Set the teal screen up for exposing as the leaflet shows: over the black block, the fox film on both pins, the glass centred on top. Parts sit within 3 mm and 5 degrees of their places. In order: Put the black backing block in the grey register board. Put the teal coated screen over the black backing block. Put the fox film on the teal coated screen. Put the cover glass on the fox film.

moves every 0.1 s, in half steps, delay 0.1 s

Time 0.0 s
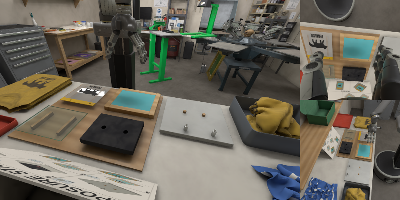C535 R471546415500600500598500480152t500408676i530590678m500590678r470590678e440410481

hold
B505500500
B518500500
B533500500
B544500500
B547500501
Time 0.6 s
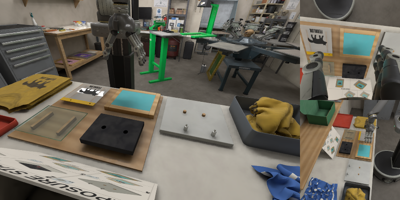C535 R469546405500600500598500480152t500408676i530590678m500590678r470590678e439410473

B541500501
B529500500
B514500500
hold
hold
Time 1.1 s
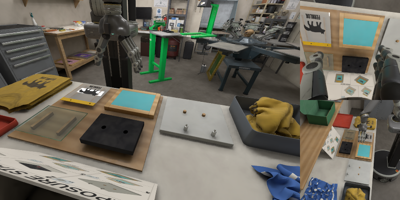C535 R466546389500600500598500481152t500408676i530590678m500590678r470590678e435410455

hold
hold
hold
hold
hold
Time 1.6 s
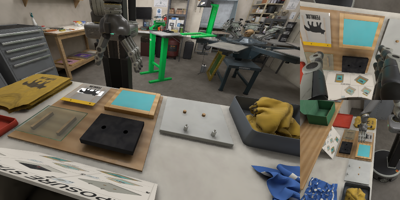C535 R466546390500600500598500481152t500408676i530590678m500590678r470590678e435410455

hold
hold
Rt500496498i500504498m500504498r500504498
Rt500487492i500513493m500513493r500513493
Rt500478485i500521487m500521487r500521487
Rt500475481i500524484m500524484r500524484
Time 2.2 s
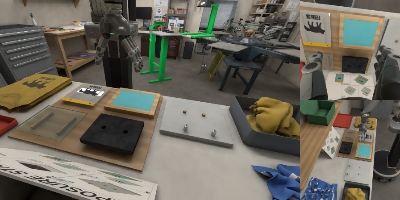C535 R466546390500600500598500481152t500404674i530594676m500594676r470594676e435410455

hold
Rt500490491
hold
hold
R501508488500488500500t500504504i500497502m500497502r500497502
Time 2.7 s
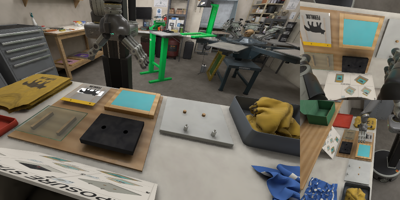C535 R466546390500600500598500481152t500381656i530618661m500618661r470618661e435410455

R500520472500476500500t500512511i500488508m500488508r500488508
R501532454500462500500t500513511i500488508m500488508r500488508
R502540442500450500500t500515511i500490507m500490507r500490507
R502548432500440500500t500516511i500490507m500490507r500490507
R503552424498434500500t500513509i500486509m500486509r500486509
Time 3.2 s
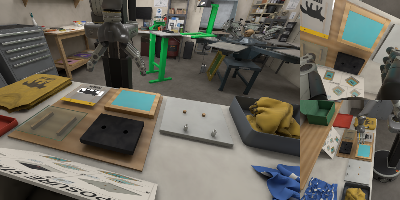C535 R466553380500600501600500509152t500392666i530607668m500607668r470607668e434416445

R503554420498432498500t500503501i500496502m500496502r500496502
R503554422498432498500t500513506i500490505m500490505r500490505
R501556422498432500500t500504501i500498501m500498501r500498501
R503554424498434500500t500512506i500493503m500493503r500493503
R504548430498438498500t500520507i500490504m500490504r500490504
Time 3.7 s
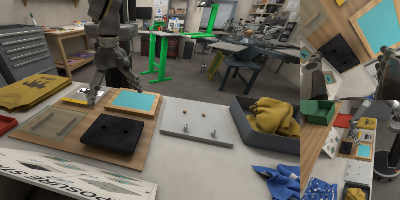C535 R467568359499600501573500569152t500407675i530594676m500594676r470594676e431436425

R502542438498444498500t500528508i500486505m500486505r500486505
R501536448498456498500t500493497i500501500m500501500r500501500
R501530458498466500500
R502520470498474500500
R501512480498482500500
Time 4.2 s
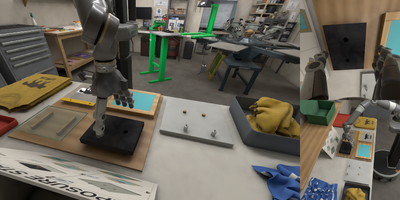C535 R467580342500600501532499595150t500415679i530589678m500589678r470589678e429455414

R499506490
R500502500498498500500
R500498500
hold
R500504500
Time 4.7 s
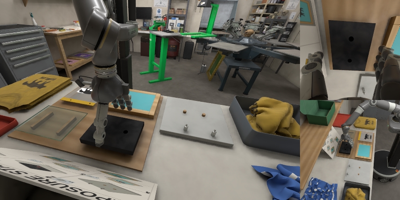C535 R468581340500600500523500597152t500407675i530591677m500591677r470591677e429458413

R502518504
R502534506500500498500
R500548504
R498552502
R500542500
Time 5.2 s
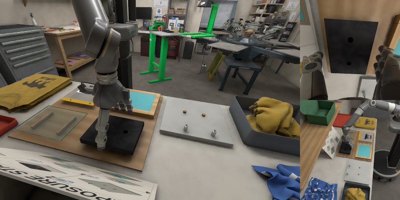C535 R468588340500600500523500597152t500407675i530591677m500591677r470591677e430461411

R502528500
R500512500
hold
hold
Rt500505501i500494501m500494501r500494501
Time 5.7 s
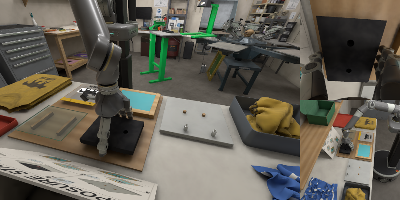C535 R468595340500600500523500597152t500407675i530591677m500591677r470591677e430466410

Rt500506501i500493501m500493501r500493501
Rt500506500
Rt500504500i500495500m500495500r500495500
Rt500503500i500496500m500496500r500496500
Rt500498500i500496500m500496500r500496500
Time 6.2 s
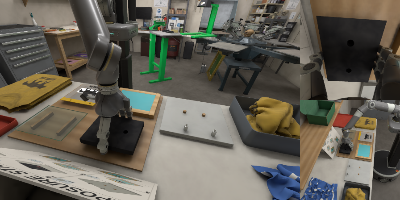C535 R468595340500600500523500597146t500413676i530582678m500582678r470582678e430466410

Ri500499500m500496500r500496500
Rt500503501m500499500r500499500
Rt500511503i500497501m500498501r500499501
Rt500518505i500493502m500496502r500496502
Rt500517504i500492502m500493502r500493502
Ri500490502m500491502r500491502
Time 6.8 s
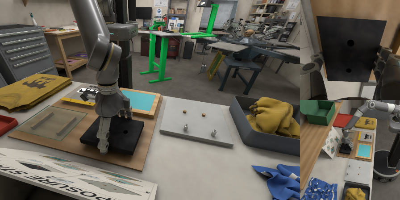C535 R468595340500600500523500597142t500416677i530581678m500581678r470581679e430466410

Rm500490502
Rr500491502
Rm500491502
R500496500
R500480502
R504462506
R514448527
R525448553
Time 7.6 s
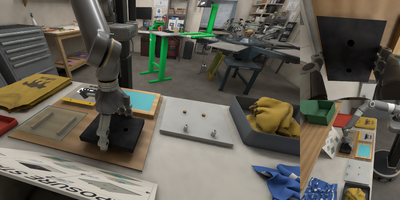C535 R468591341500600500523500597141t500416677i530581678m500580679r470580679e430463411

R539466576
R548486589
R554498593
R558498589
R569498580
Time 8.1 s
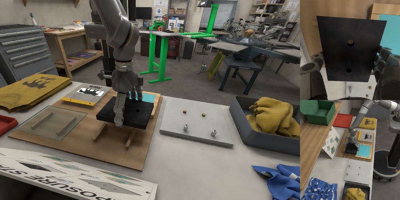C535 R480584362501600499524501597141t500416677i530580678m500580679r470580679e434447418

R580498567
R593498550
R600498534
R603498520
R607498508
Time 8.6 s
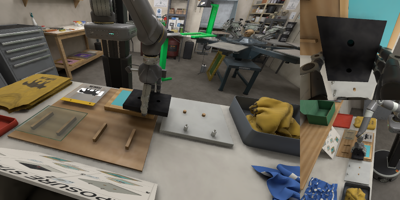C535 R503584378500600500524500597141t500416677i530580678m500580679r470580679e449445422

R608498499
R608498493
R606498492
R606498492
R600498490
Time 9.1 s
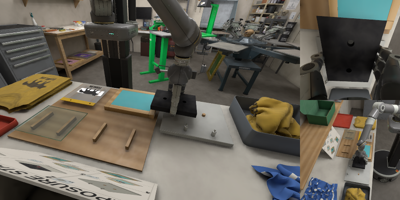C535 R533584378500600501524499597141t500416677i530580678m500580679r470580679e467457423

R590500491
R568512494
R544524495
R522526497
R508520498
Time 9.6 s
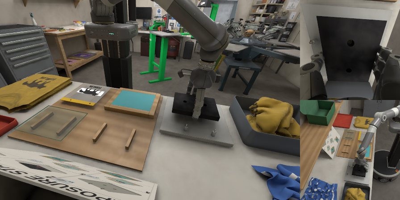C535 R555587376500600501523499597141t500416677i530580678m500580679r470580679e482475427

R500508498
R498500500
hold
hold
R500498500
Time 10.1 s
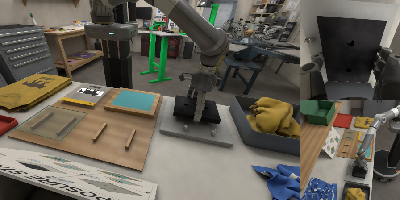C535 R556590375500600500523500597141t500416677i530580678m500580679r470580679e483477427

R500502498
R500506498500498498500
R500508498
R500508500
R500508500
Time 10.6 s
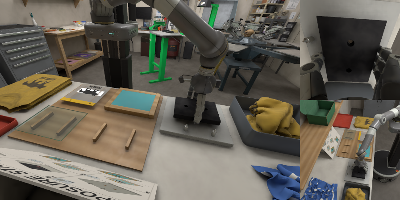C535 R556592375501600500523500597141t500416677i530580678m500580679r470580679e483479426

R500508500
R498508500
R498510500
R500510500
R500508500
